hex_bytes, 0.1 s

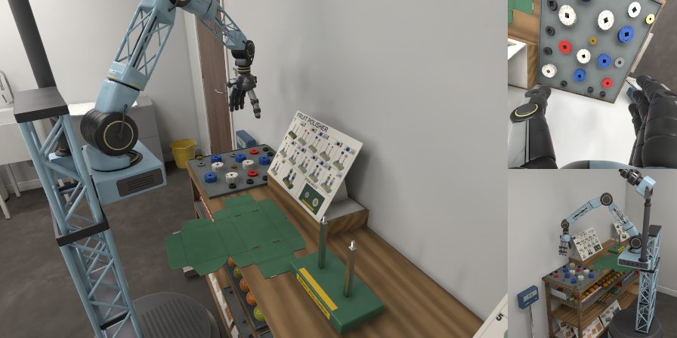R -57 446 1512, 0 100 0, -60 0 80, 150, tips 0 -88 176, 30 85 179, 0 85 179, -30 85 179. Base. Camera 740, -2 45 89, 100 5 0

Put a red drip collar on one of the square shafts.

77486D8DB8018007A020E8008218028007CD8028007CD8028007CD802800800800
